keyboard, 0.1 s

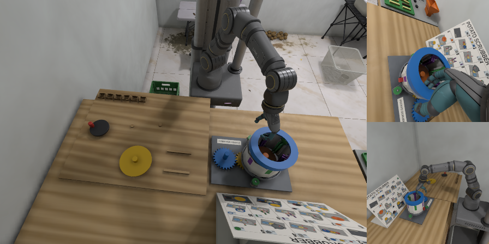R 291 587 338, -21 94 27, 39 33 -86, 44, tips 13 11 104, 20 68 105, 6 68 105. Base. Camera 1621, 0 85 53, 100 0 0

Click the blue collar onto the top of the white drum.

> d1 s1 x2
